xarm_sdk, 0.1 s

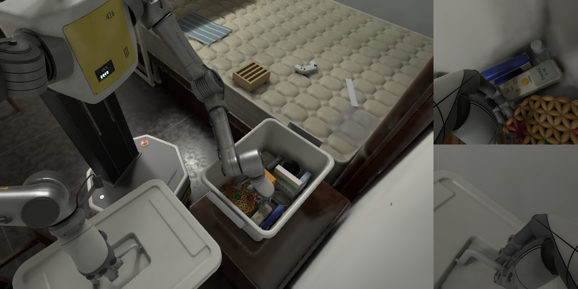R 413 -458 349, 0 0 -100, 89 -45 0, 3, tips 17 40 134, 26 58 136, 7 59 135, -11 47 60. L 650 -9 52, -30 13 -95, -95 10 31, 24, tips 15 -31 135, 25 -71 135, 7 -71 136, -11 -43 72. Base. Camera 689 -494 993, -24 56 -79, 91 41 1
right.set_servo_cartesian([412.9, -457.6, 349.3, 180.0, 0.1, 63.0])
right.set_gripper_position(23)
right.move_thumb(16.8, 40.0, 134.2)
right.move_index(25.9, 58.5, 135.6)
right.move_middle(7.2, 59.4, 134.8)
right.move_ring(-10.7, 46.9, 60.3)
left.set_servo_cartesian([650.0, -8.5, 51.7, 162.0, 5.2, -97.6])
left.set_gripper_position(198)
left.move_thumb(15.2, -30.5, 134.7)
left.move_index(25.3, -71.3, 135.3)
left.move_middle(6.6, -70.6, 135.6)
left.move_ring(-11.1, -43.2, 71.6)
base.move(0.0, 0.0, 0.0)

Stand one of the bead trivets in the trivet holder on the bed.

right.set_servo_cartesian([412.6, -457.3, 350.3, 180.0, 0.0, 63.0])
right.set_gripper_position(0)
right.move_thumb(16.8, 60.1, 126.8)
right.move_index(23.0, 46.8, 130.6)
right.move_middle(6.6, 51.4, 130.8)
right.move_ring(-10.7, 47.0, 60.3)
left.set_servo_cartesian([647.0, -15.7, 51.6, 162.0, 5.1, -97.6])
left.set_gripper_position(197)
left.move_thumb(15.1, -30.4, 134.3)
left.move_index(26.3, -70.0, 135.3)
left.move_middle(6.6, -70.8, 135.8)
left.move_ring(-11.1, -43.6, 71.4)
